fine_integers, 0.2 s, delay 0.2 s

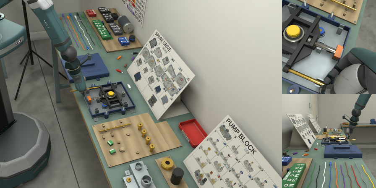R 562 122 38, -11 54 -84, 60 -63 -48, 0, tips 15 39 124, 16 56 125, 7 45 63. Base. Camera 1241 -863 1109, -26 70 -67, 88 45 12
56154,12171,3825,-24182,-8598,-1081,0,1480,3900,12400,1617,5605,12502,666,4513,6253,0,0,0

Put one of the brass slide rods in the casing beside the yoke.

56261,12244,3842,-24188,-8607,-1114,374,1468,3497,12408,1525,6012,12516,663,4510,6235,7,0,2
